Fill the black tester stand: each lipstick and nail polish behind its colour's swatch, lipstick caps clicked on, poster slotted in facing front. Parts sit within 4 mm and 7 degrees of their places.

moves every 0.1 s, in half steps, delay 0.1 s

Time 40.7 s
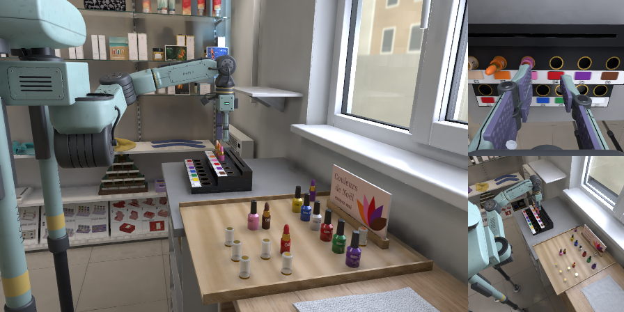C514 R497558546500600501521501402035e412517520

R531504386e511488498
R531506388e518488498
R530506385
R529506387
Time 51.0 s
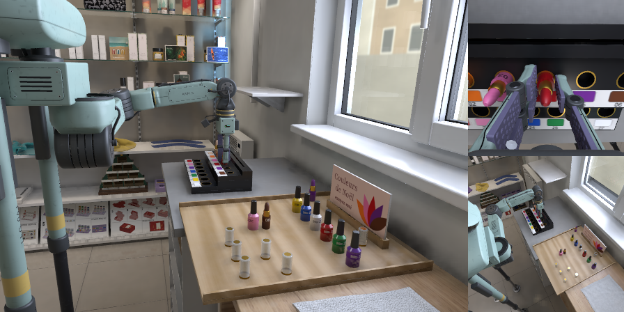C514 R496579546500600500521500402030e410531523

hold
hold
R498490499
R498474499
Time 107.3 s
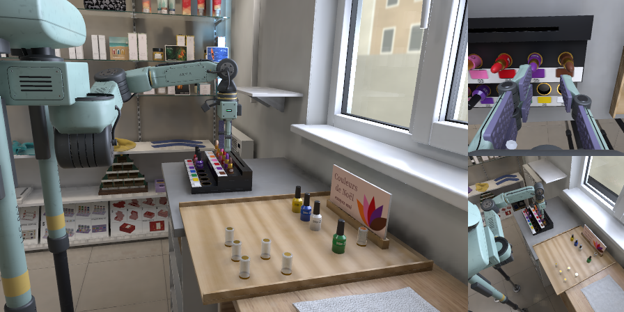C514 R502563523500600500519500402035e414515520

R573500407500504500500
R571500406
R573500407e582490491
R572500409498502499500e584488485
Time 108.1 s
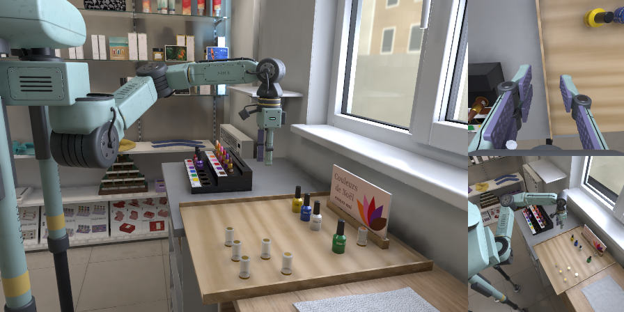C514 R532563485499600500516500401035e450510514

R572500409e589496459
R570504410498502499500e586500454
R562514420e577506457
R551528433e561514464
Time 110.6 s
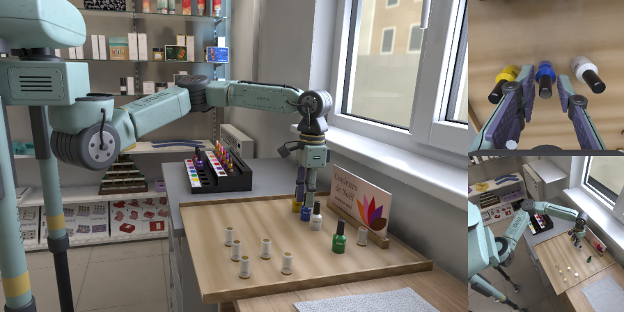C514 R553581458500600500513500401025e475519503

hold
hold
hold
hold
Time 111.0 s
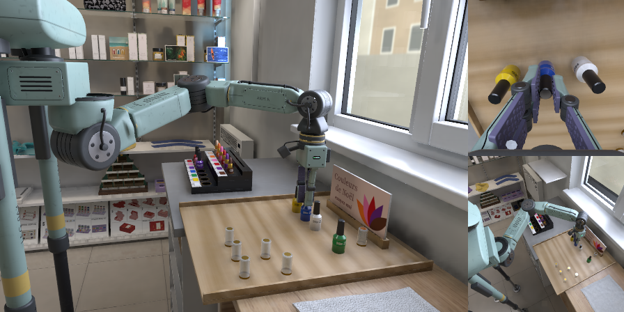C514 R553582458500600500513500401014e475519503

R500490500
R500472500e497484497
R497446503e491468495
R493420508e485458495
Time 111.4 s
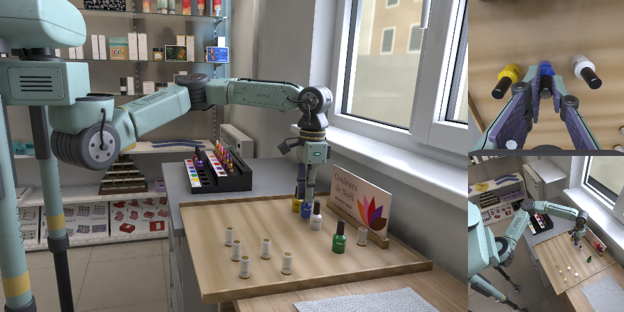C514 R553578458500600500513500401014e475518503

R482408521e474458501
R467404539500498500500e458458511
R452420557e441464524
R438434574499498502500e425472533
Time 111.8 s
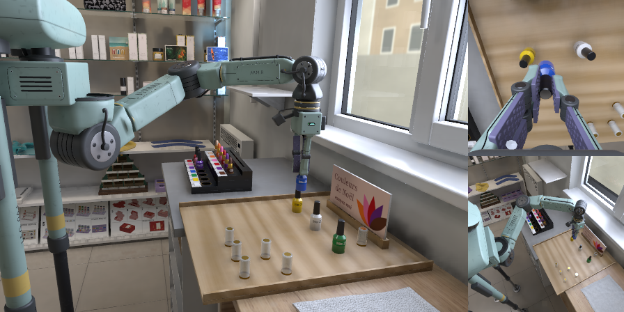C514 R548559464501600500513500401014e469509504

R430458584499498502500e417486539
R424474590499496502500e408494540
R421484591e406502537
R421494593e408508533
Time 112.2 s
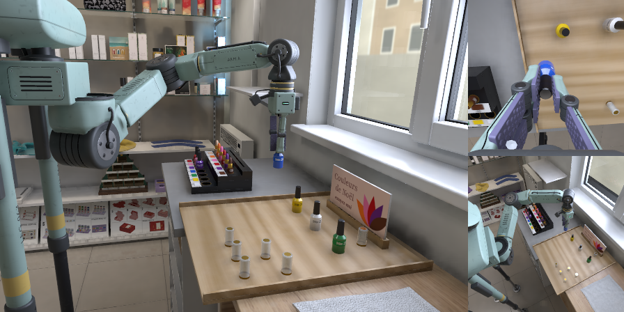C514 R531551483501600500515500401014e447505513

R423500594502498501500e407512529
R423504592502496501500e409512523
R423504592e411518519
R421504593499498502500e412518514
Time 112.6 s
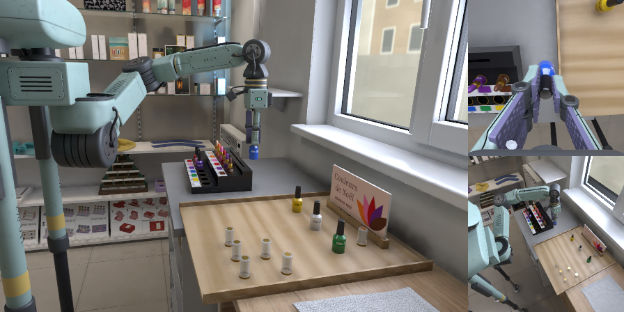C514 R515551502501600500517500401014e427509518

R423504592499498502500e419516508
R423504592e422516504
R424504590500498500500e427518502
R424506590500496500500e431516497
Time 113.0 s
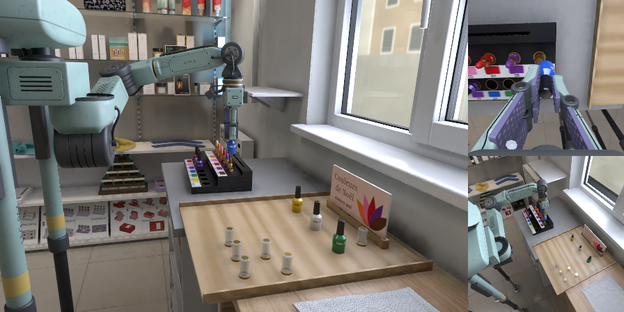C514 R499552521501600499518499402014e411512519

R424512590e434522496
R424520590501496503500e438526495
R430536586e446528496
R434556579502498501500e450538497
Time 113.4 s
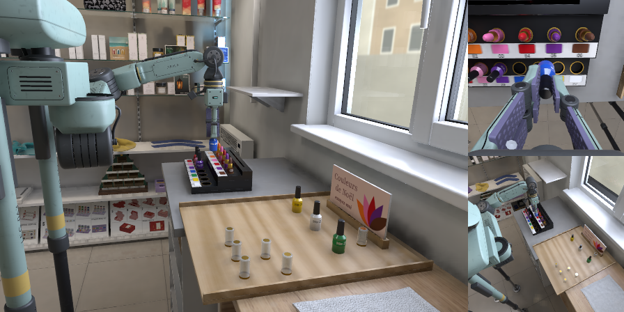C514 R483556539500600499521499402014e398518518

R449570561e458540498
R466578541e470542500
R485568520e482536502
R495552507e491524501
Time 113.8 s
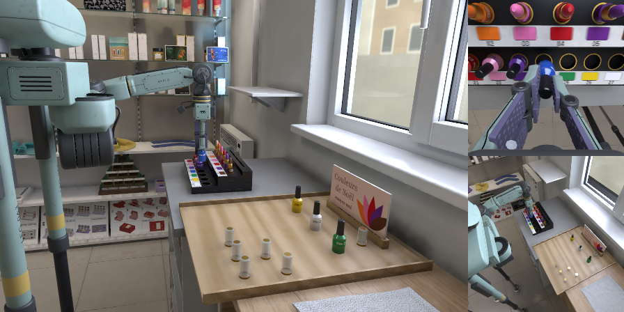C514 R475571548500600500521500402014e391526518

R500530500e496512501
R500514500
hold
hold
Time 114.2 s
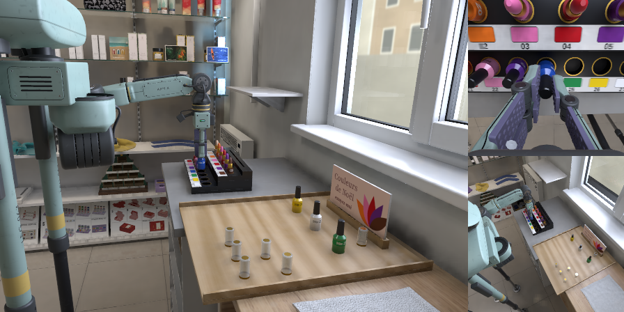C514 R475575548500600500521500402014e391528518

hold
R500502500
R498506499
R499510497
R500510500
R500510500
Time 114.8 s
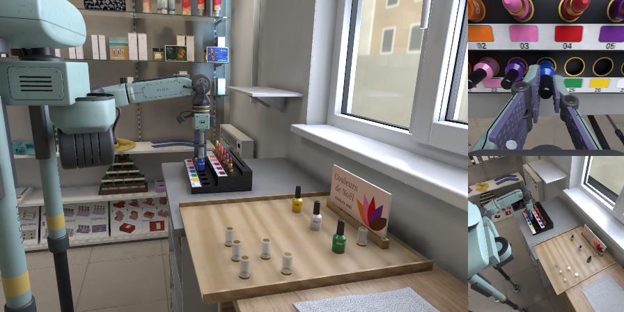C514 R475576548500600500521500402014e391529518

R500510500
R500510500
R500510500
R500510500
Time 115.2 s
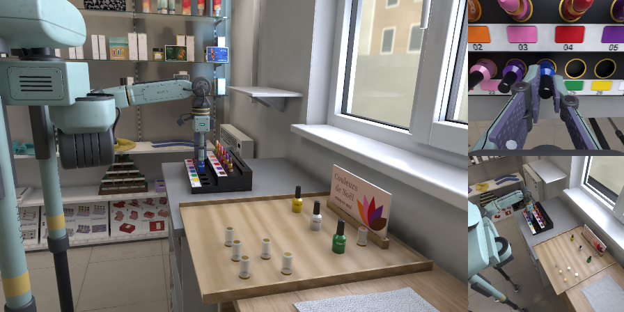C514 R475578548500600500521500402014e390530518

R500510500
R500508500
R500508500
hold
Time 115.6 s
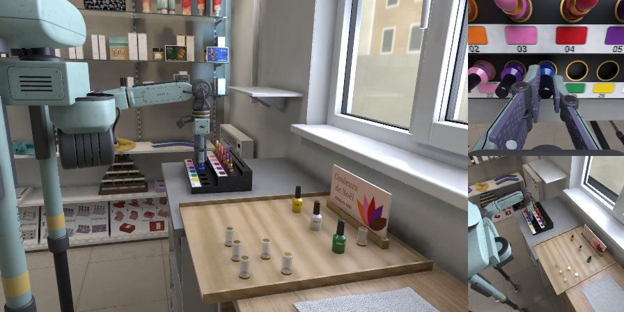C514 R475580548500600500521500402014e390531518

hold
R500502500500498500521
hold
hold
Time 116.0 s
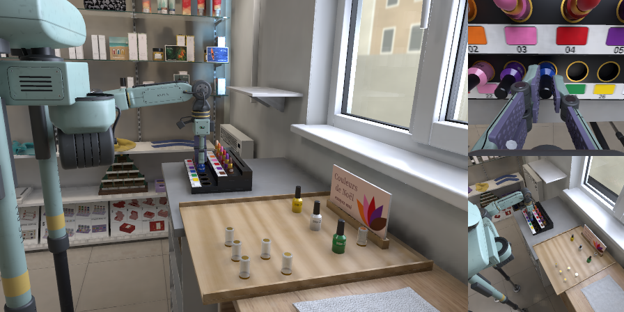C514 R475581548500600500522500402020e390531518

hold
hold
hold
R500498500
R500482500
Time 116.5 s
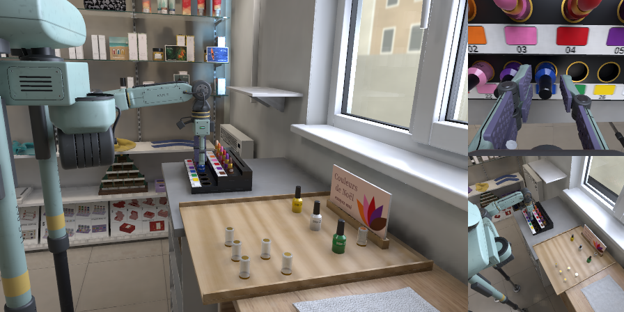C514 R475581548500600500522500402035e390531518

R501462498
R505436491e510462497
R514422477e516454497
R532434450e525460500
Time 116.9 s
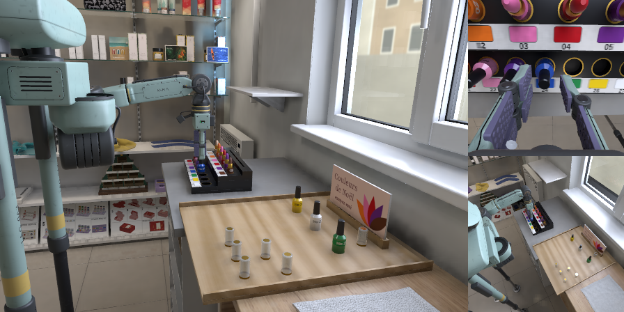C514 R475571547500600500522500402035e392525518

R552458423e535470504
R565480404e544478507
R566494402e550484509
R567500399e556484509
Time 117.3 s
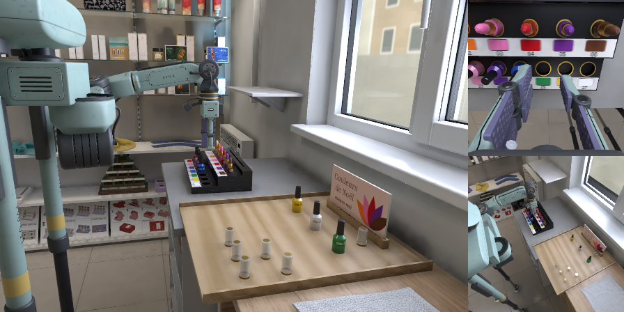C514 R486563531500600501522501402035e400520519

R567500399e561484509
R567500399e568486507
R564500402e571486504
R565500400e578484500
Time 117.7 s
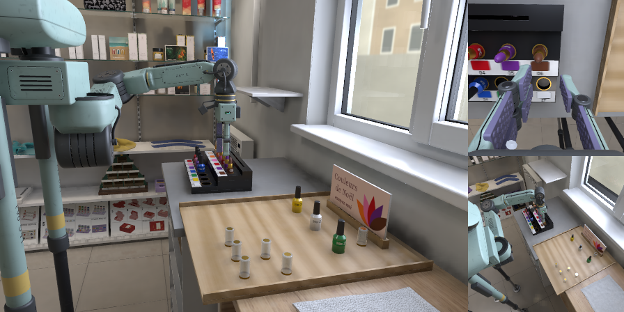C514 R500563511500600501522501402035e414516520

R566498402e582480495
R566500402e586482492
R566500402e589484487
R567500399e596486481
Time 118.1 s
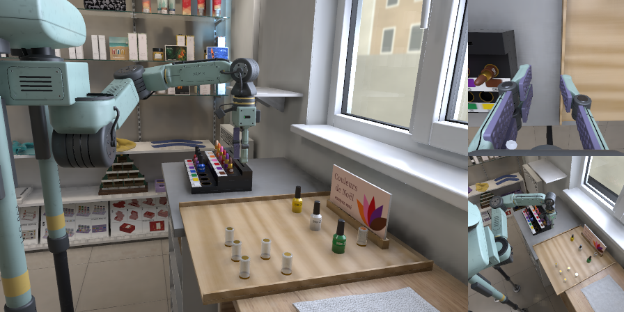C514 R514563491500600501522501402035e432512519

R567500399e596486474
R567500400e596486468
R564498402498500499500e594488463
R564498402e596496457
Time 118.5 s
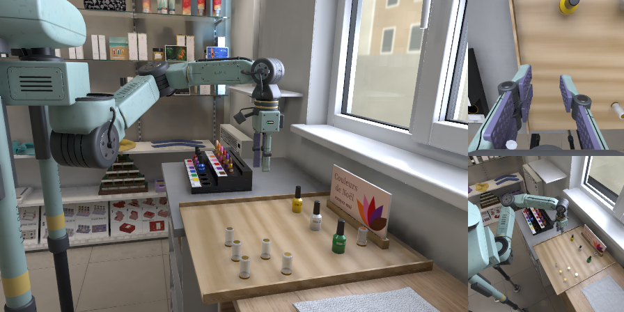C514 R528563470500600501522501402035e452509512

R567500400e602520457
R567500400e599524452
R567500400e593512441
R564500402e585500432
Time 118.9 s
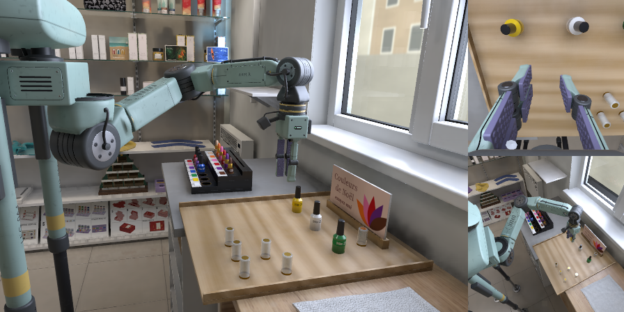C514 R543563449499600500522500402035e473512502

R563500404e579498426
R563502404e574502422
R562506407e568506420
R553520421e556512431
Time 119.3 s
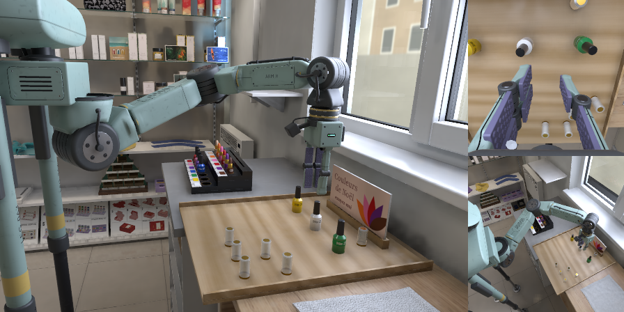C514 R554563432499600500522500402035e486512490

R543534439
R524538468
R510532489
R502520501
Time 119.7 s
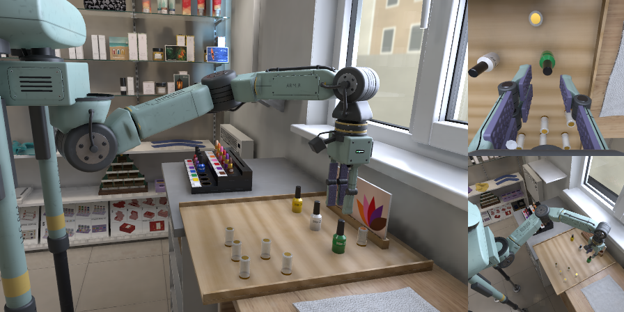C514 R563569418499600500522500402035e496516478

hold
hold
hold
R500514500
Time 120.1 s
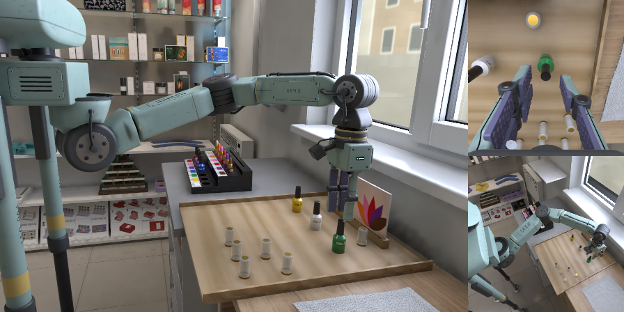C514 R563571418500600500522500402035e496517479

R500530500
R501542503
R501542503e502514505
R500534500
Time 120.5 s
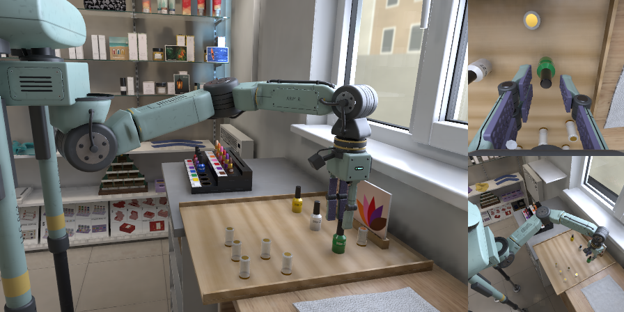C514 R564578419500600500522500402035e497520480

R498524499
hold
hold
hold
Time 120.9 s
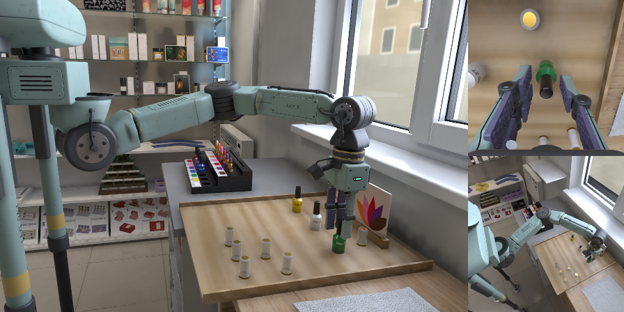C514 R563581419500600500522500402035e497521480

hold
hold
R500500500500500500475
hold
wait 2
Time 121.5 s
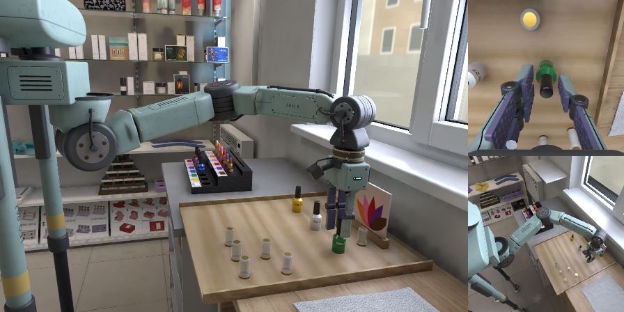C514 R563581419500600500522500402023e497521480

hold
hold
hold
R502500501500500500495
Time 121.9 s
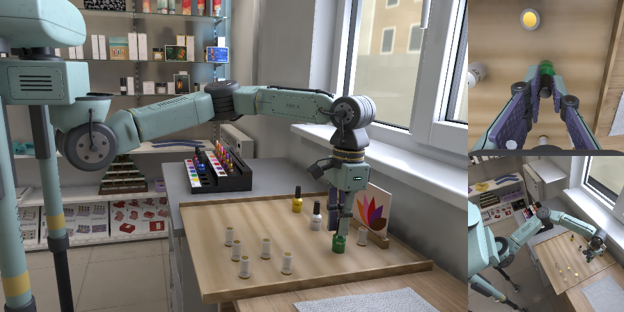C514 R563581419500600500522500402014e497521480

R502492501
R500476500
R496452505
R489430513e485464505
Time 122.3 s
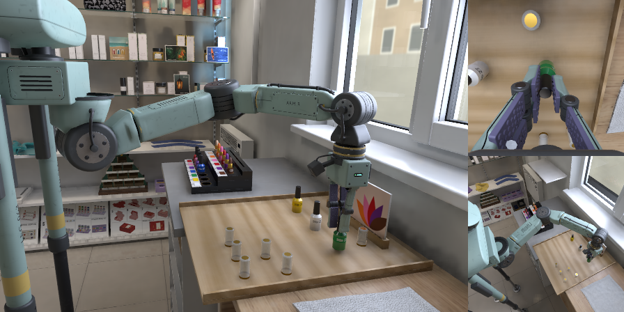C514 R563578419500600500522500402014e497520480

R475428534e471460524
R458442559e453466549
R443462584e437478571
R437482590e430490577
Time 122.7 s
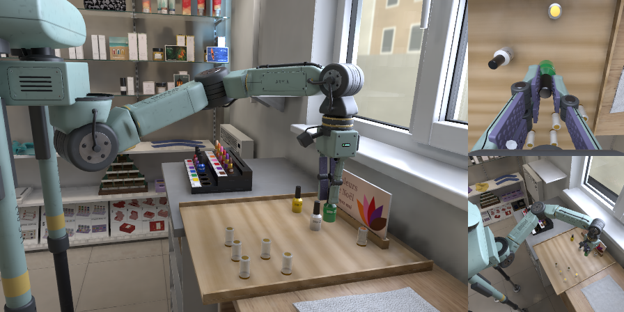C514 R555565430501600500522500402014e487512489

R433492593e424496577
R434498591e422500572
R435500596e415500568
R436498592
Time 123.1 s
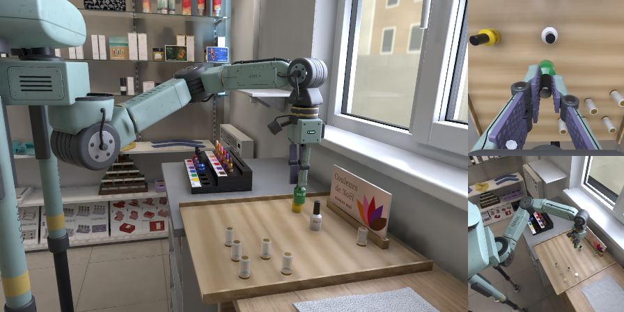C514 R543563446501600500522499402014e474512501

R433498595
R433498593e408508550
R433500595e406508543
R433498595e404510538
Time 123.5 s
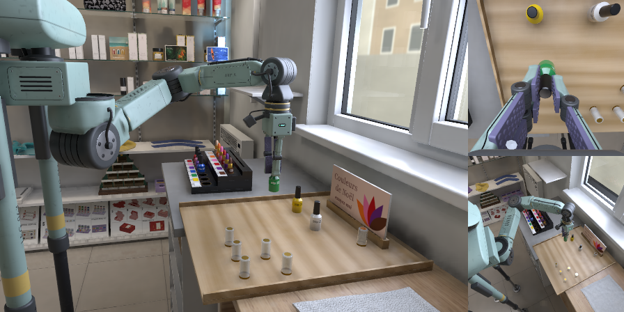C514 R528563468501600500522500402014e451513515

R435498594e406514533
R435498596e406514526
R433498593e408518521
R433498593e410518515
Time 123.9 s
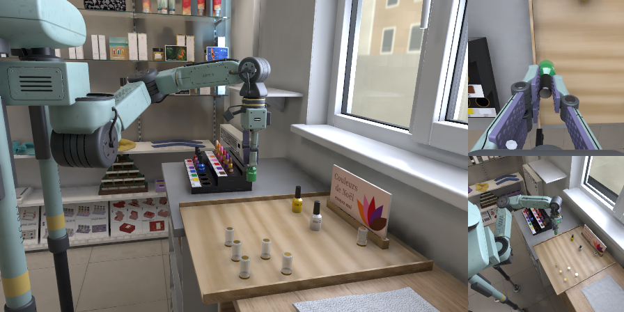C514 R514563487500600500522499402014e431517520

R436498592e414518510
R435498594e416516504
R435498594e417496494
R433498593e415484487
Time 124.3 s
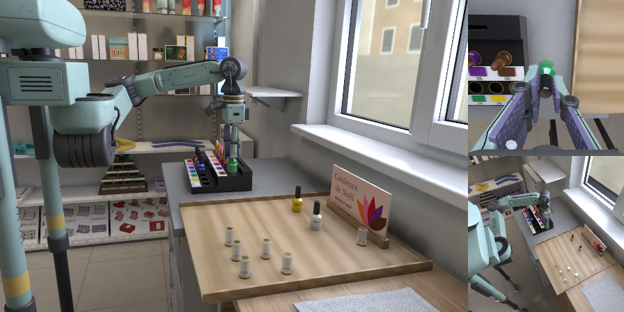C514 R502562504500600499522499402014e417520521

R433498593e422488486
R436498592e432506489
R436506592e442516490
R437518588e446524492
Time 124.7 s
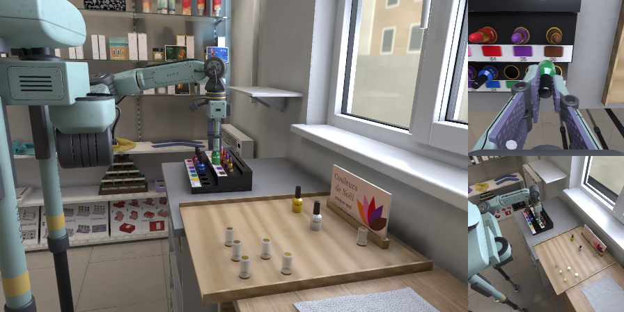C514 R486562525500600499522499402014e398520518

R446534574e458528494
R463550551e467532497
R481552529e481528500
R493544513e491520501
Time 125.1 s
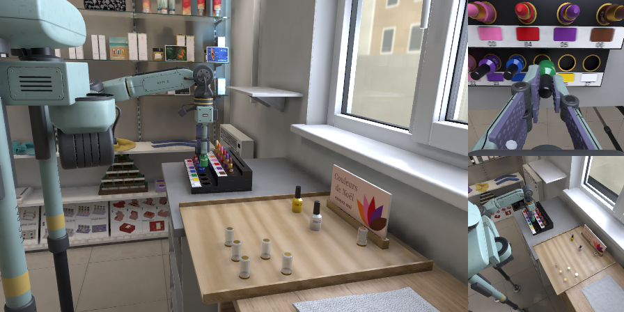C514 R477571537500600499522499402014e391526517

R499526502
R501512498
R500502500
hold
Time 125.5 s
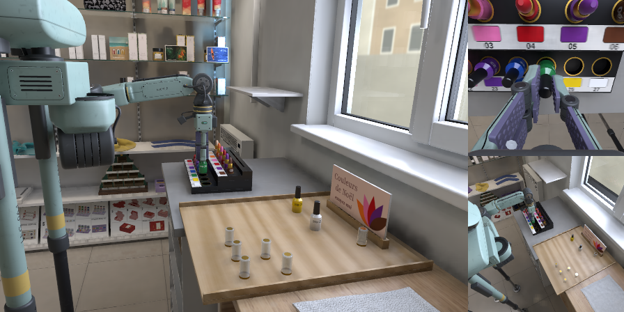C514 R477575537500600500522500402014e390528518

hold
R500502500
R498506499
R498510499
R500510500
R500510500
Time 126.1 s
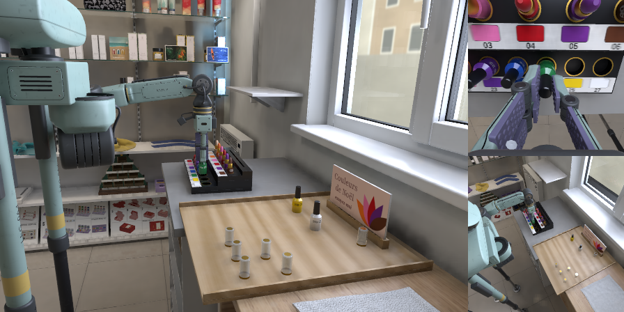C514 R477576537500600500522500402014e390528518

R500510500
R500510500
R501510498
R501510498
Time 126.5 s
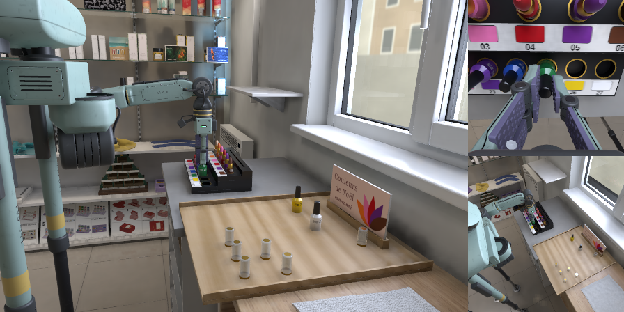C514 R477578537500600500522500402014e390530518

R500508500
R500508500
R500508500
hold
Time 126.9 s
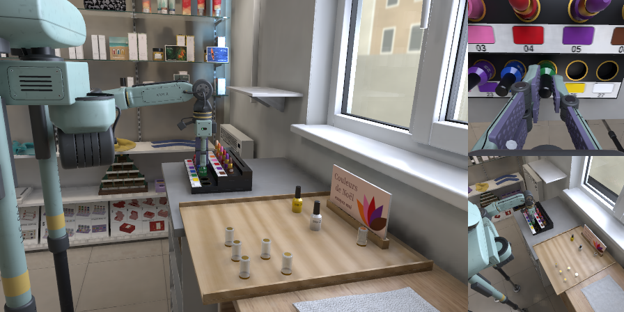C514 R477580537500600500522500402014e390531518

hold
R499502502500500500518
hold
hold
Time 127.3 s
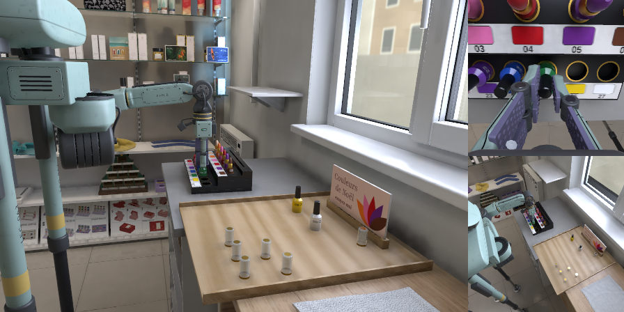C514 R477581537500600500522500402019e390531518

hold
hold
hold
R500498500
R500484500
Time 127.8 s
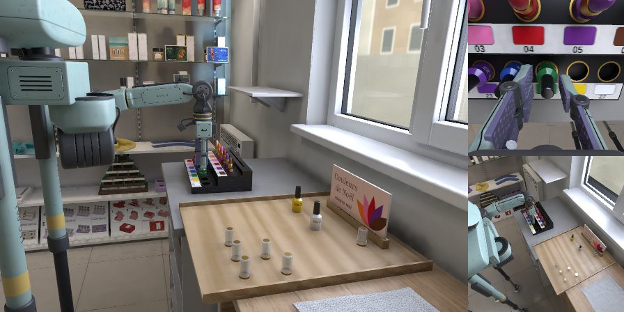C514 R477581537500600500522500402032e390531518

R501464498
R504440495e508464496
R513428488e516456497
R535434468e535460504
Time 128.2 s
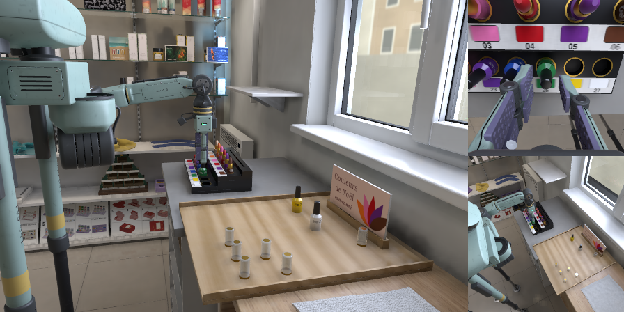C514 R478572536500600500522500402032e391525517

R560452445e556464509
R575476431e566476512
R582490425e574480511
R581498425e577486510
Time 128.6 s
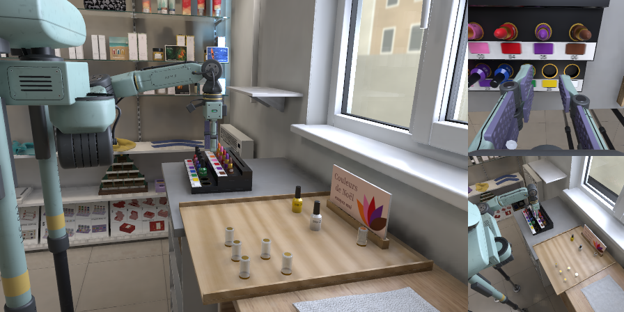C514 R488563527500600500522500402032e400520519

R581500425e580486507
R582500425e582488503
R582500423e587486499
R580500424e587488494
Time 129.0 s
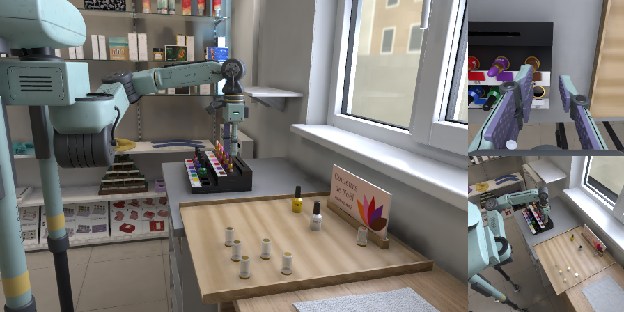C514 R508563510500600500522500402032e422516521

R582500425e591488489
R582500425e592492486
R582500425e594492480
R579500426e590492474
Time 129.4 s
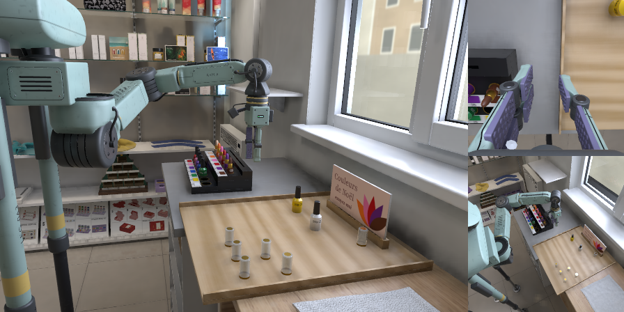C514 R525563494499600500522500402032e441514518

R582500425e594494467
R579502426e589498463
R576508429e583504463
R562522443e566508468
